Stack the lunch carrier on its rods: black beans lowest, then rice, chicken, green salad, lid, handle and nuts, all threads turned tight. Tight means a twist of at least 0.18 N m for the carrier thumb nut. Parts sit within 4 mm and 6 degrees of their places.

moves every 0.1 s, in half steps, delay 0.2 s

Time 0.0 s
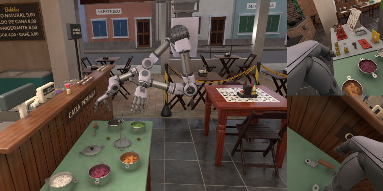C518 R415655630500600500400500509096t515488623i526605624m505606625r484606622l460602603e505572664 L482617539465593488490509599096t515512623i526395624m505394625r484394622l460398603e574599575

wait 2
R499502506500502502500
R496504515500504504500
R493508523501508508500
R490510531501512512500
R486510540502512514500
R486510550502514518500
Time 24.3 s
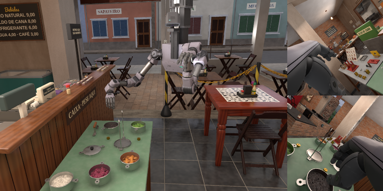C518 R431663659509588452516452414027t515526624i522568626m505568625r487568622l467569609e477632759 L560563571471582451546557568096t515512623i526395624m505394625r484394622l460398603e585614628

R500540500e500540500 L500538500e500540500
R500536500e500538500 L500536500e500536498
R500532500e498538502 L500532500e498534496
R500524500e496534504 L500526500e495526494
R500514500e498522502 L500516500e496516496
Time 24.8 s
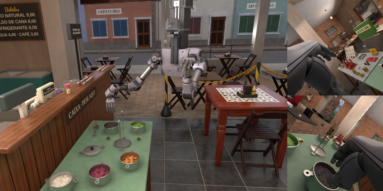C518 R431674659509588452516452414027t515526624i522568626m505568625r487568622l467569609e477643759 L560574571471582451546557568096t515512623i526395624m505394625r484394622l460398603e585625628

L500504500
hold
hold
hold
R500502500
R498502496
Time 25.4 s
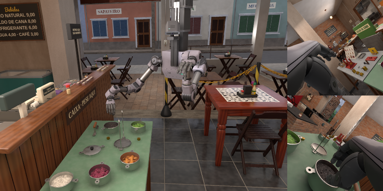C518 R431676659509588452516452414027t515526624i522568626m505568625r487568622l467569609e477648760 L560576571471582451546557568096t515512623i526395624m505394625r484394622l460398603e584628627

R488504485500498500500
R481510478
R477522474500498500500
R482532480500498500500
R490532487
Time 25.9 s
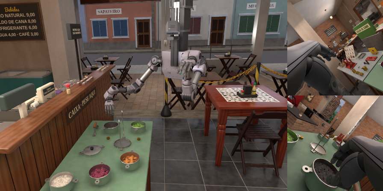C518 R427679655510587452517452414027t515526624i522568626m505568625r487568622l467569609e476647752 L560576571471582451546557568096t515512623i526395624m505394625r484394622l460398603e584628627

R498524496
hold
hold
hold
hold
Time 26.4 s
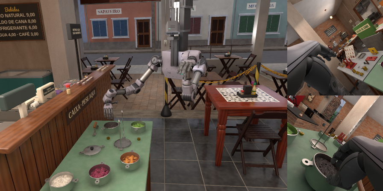C518 R426684653510587452517451414027t515526624i522568626m505568625r487568622l467569609e476647748 L560577571471582451546557568096t515512623i526395624m505394625r484394622l460398603e584628627

R500516500
R500530500
R502534500
R500532500
R500530500
R500526500
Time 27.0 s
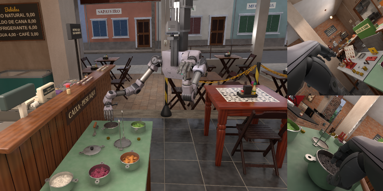C518 R426689653510587452517451414027t515526624i522568626m505568625r487568622l467569609e476647746 L560577571471582451546557568096t515512623i526395624m505394625r484394622l460398603e584629627

R500516500
R500504500
hold
hold
Rt500502500i500497500m500498500r500498500l500499500
Rt500505500i499494500m500495500r500495500l501495500
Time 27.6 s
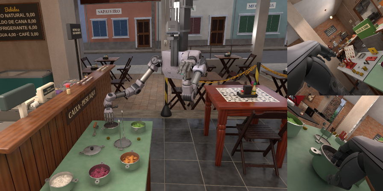C518 R426694653510587452517451414027t515526624i522568626m505568625r487568622l467569609e477648744 L560577571471582451546557568096t515512623i526395624m505394625r484394622l460398603e584629627

Rt500505500i499494500r500495500
Rt500505500i499494500m500495500r500495500l501495500
Rt500504500i499493500m500495500r500495500l501495500
Rt500504500i499493500m500495500r500495500l501495500
Rt500504500i499493499m500495500r500499500l501495500
Rt500504500m500495500l501495500
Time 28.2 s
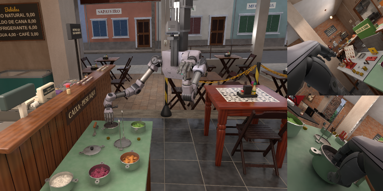C518 R426694653510587452517451414011t515533624i521558626m505560625r488562622l469562609e477648744 L560577571471582451546557568096t515512623i526395624m505394625r484394622l460398603e584629627

Rt500505500i500498499m500495500l501495500
Rt500505500m500495500l501495500
R500496502t500505500m500495500l501496500
R500476502t500507498i500495499m500498499r500498499l501495500
R500450500t502520491i499487495m500495496r500496499
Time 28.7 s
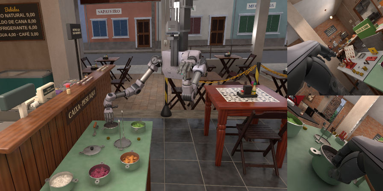C518 R426694653510587452517452414002t515538625i521555626m505554626r488561622l470555609e477648744 L560577571471582451546557568096t515512623i526395624m505394625r484394622l460398603e584629627

R498420502500502500500t504532483i498481492m500492495r500495498
R497404506500508500500t505532482i498481491m500491495l500502500
R498400514500518500500r500497499
R498408518500526500500t506527485
R499420522498532498500
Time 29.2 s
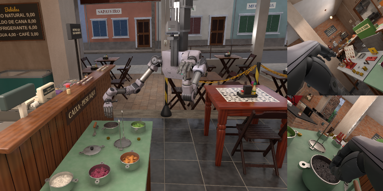C518 R425675654507588453513452413000t514547622i521552625m505551624r488556620l471551609e475647755 L560577571471582451546557568096t515512623i526395624m505394625r484394622l460398603e585629627

R497436523498536498500
R497444525500536500500r500499500
R497446525500536500500t505524487i499482492m500492497
R497446525498536500500t504516492i499488495m500495498r500501501
R497446525498536500500t502508496i499492497m500497499
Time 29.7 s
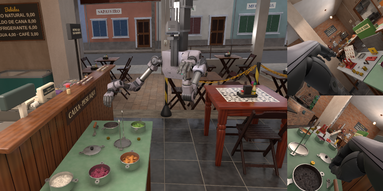C518 R424657660494588452488452413000t514547622i521552625m505551624r489554620l471552609e476646766 L560577571471582451546557568096t515512623i526395624m505394625r484394622l460398603e585629627

R497444523500538500500t501499499i500497499m500499500r500502501
R497446523500538500500t500496500i500499500m500501501
R497446523500536500500
R495446525500536500500
R495446523500536500500
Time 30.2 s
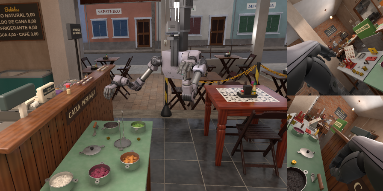C518 R423642667478587457460451423000t514542622i521552626m505551625r488556621l471552609e479647771 L560577571471582451546557568096t515512623i526395624m505394625r484394622l460398603e585629627

R496452521502534500500t502513495i499493497m500497498r500499500
R496462515502528500500t504525488i499486493m500493496r500498499
R497476510502518500500t505527485i499485492m500492495r500497499
R499488506t503517492i499490495m500495497r500499500
Rt503507497i500495498m500497498r500501501
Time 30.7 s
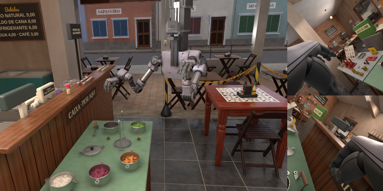C518 R421628673465587465438451439000t513545621i521550625m505552625r488555621l471552609e481651761 L560577571471582451546557568096t515512623i526395624m505394625r484394622l460398603e584629627

R500502500500500500500t501498501i500500501m500499500
Rt501495501i500501501m500500501
hold
B502504499
Rm500499499 B504510497
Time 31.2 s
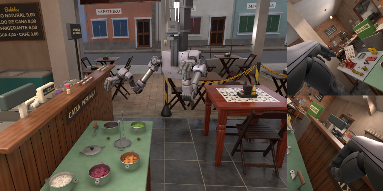C518 R421627674464587467435451441000t513544621i521552626m505553626r489555621l471552609e481651759 L560577571471582451546557568096t515512623i526395624m505394625r484394622l460398603e584629627

Rt502511495i499493497m500496497r500499500 B507517495
Rt504524489i499486494m500493496r500497499 B510524493
Rt504526487i499485493m500492496 B514530491
Rt500489503i500503501m500500501r500498501 B516536490
Rt500490503r500498501 B518541488
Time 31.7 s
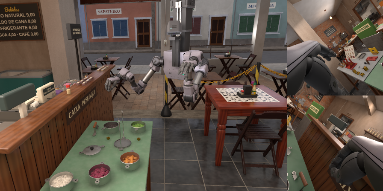C518 R424627670464587468435451442000t513545620i521551625m505551625r489554621l471552609e486651754 L562577565470582452547557568096t515512623i526395624m505394625r484394622l460398603e587629620

Rt500492502i500503501 B520547486
Rt500497501i500501501 B523552485
Rt501499501i500499500 B525556484
B526558483
B527562482
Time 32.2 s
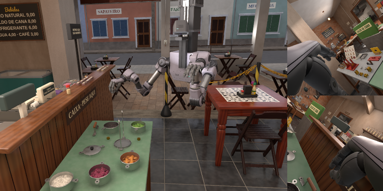C518 R435627655462587469432451445000t513538622i521554626m505551626r489551622l471552609e500651736 L567577544468582453550557565096t515512623i526395624m505394625r484394622l460398603e595629598

Rt501501501i500499500m500499500 B528564482
Rt501502501 B528564481
Rt500503501 B528563481
Rt500504500i500499499 B528564481
Ri500498499 B528562482
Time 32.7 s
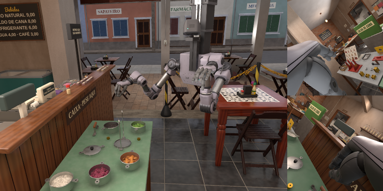C518 R450627631460587472428451450000t515538624i521552626m505551626r489551622l471552609e523651704 L574577510465582456555557561096t515512623i526395624m505394625r484394622l460398603e606629558

R500500498t502514495i499492497m500496498 B527560483
Rt504526488i499485493m500493496 B526558483
Rt504528485i499483492m500492495 B524555484
Rt503519492i499488495m500495497 B522552485
Rt502508496i499493497m500497498 B520547486
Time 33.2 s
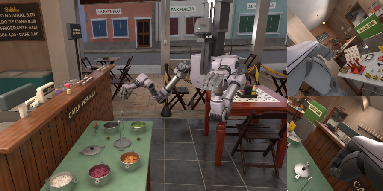C518 R461627610458587475425451455000t514543623i521551625m505550625r489551622l471552609e537651682 L577577482462582458559557558096t515512623i526395624m505394625r484394622l460398603e611629531

Rt501499500i500498500m500499500 B519542488
Rt501498500i500499500m500499500 B516536490
Rm500500501 B513531491
Ri500498499m500500499 B510524493
Rm500500499 B508517495
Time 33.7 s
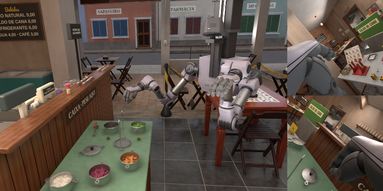C518 R469627592457587477423451459000t514541623i521551626m505550625r489551622l471552609e549651658 L578576457460582460562557554096t515512623i526395624m505394625r484394622l460398603e616629504

B505510497
Rm500499500
hold
hold
hold
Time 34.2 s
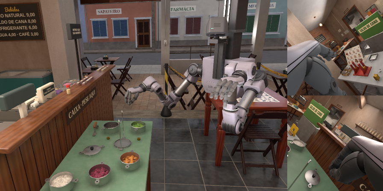C518 R471627587457587478422451460000t514539624i521549625m505550625r489551622l471552609e551651653 L578577451459582461563557553096t515512623i526395624m505394625r484394622l460398603e616629499

hold
Rt500502499i500502500
hold
hold
R498500502500502500500i500504501
